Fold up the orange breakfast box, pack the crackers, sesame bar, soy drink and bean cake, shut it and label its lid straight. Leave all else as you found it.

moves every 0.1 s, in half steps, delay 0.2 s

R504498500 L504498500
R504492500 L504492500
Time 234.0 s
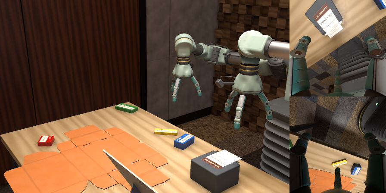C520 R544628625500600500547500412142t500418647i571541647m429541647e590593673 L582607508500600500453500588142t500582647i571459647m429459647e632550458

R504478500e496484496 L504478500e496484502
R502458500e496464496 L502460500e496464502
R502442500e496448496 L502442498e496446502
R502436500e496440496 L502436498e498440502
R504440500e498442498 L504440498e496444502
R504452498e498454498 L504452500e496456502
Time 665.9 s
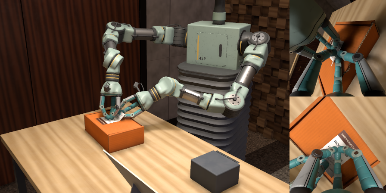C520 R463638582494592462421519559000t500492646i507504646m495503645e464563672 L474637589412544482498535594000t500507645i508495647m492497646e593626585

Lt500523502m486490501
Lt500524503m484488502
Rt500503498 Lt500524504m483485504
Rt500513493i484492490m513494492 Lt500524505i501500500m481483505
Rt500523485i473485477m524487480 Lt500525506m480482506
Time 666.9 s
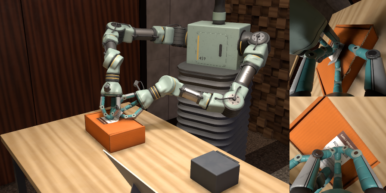C520 R463638582494592462421519558000t500494645i506502645m496503644e464563672 L474635591411543483499535594043t500539647i520488646m478486646e592626585

L503496501t500505504i513492506m489493505
Rt500498500m501499502 L503492498t500513507i519488509m481485510
Rt500508496i491496495m506496497 L503492498i522487509m480484511
Rt500520489i477488484m519489486 Li510494503m484487508
Rt500529480i467483470m528484473 Lt500512504i500500499m485487507
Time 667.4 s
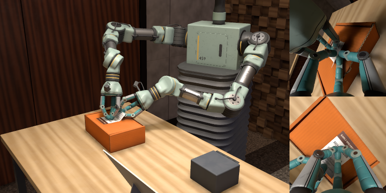C520 R463638582494592462421519558000t500492648i507503647m495503646e464563672 L474636590412544482498534594008t500512641i514492644m492501639e593626585

Rt500529479i465482468m530483471 L503498501t500514504m483486507
L508498505t500515505i497502499m482484507
L511498507t500516505m481483507e506500494
Ri467482469 L516496511t500516505m484482506
L516496518t500513504m495494502
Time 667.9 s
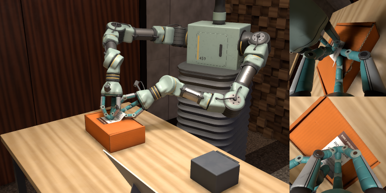C520 R463638582494592462421519558000t500494646i506502646m497503645e464563672 L475635589412544482498534594023t500517643i522487647m485497643e593626585

L521496515t500499500m499500500
L523494514t500493498m502503499
L526492515t500492498m503504499
L522492512m504505499
Lm504505499
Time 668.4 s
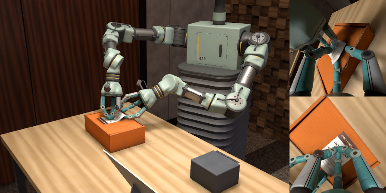C520 R463638582494592462421519558000t500494646i506502646m497503645e464563672 L478635592412544482498534594041t500529648i521488647m474482648e595627584

L509496504
Lm502502499
L503498501
hold
hold
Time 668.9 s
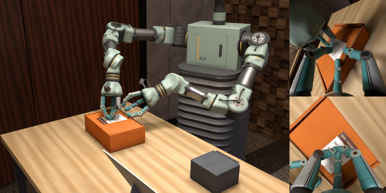C520 R463638582494592462421519558000t500494646i506502646m497503645e464563672 L481634593412544482498534594034t500524647i521488647m478487647e597629584

hold
hold
L500498500
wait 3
R503498505 L522488505t500509500i507496500m493496500
R506484506 L544476506t500504500i504498500m497498500
R516478511 L566464489t500511500i510494500m490494500e547492466
R526478515e500478504 L578456463t500516500i515492500m486492500e562478452
R528488515m529482472 L585450440t500523500i521488500m479488500e575466439
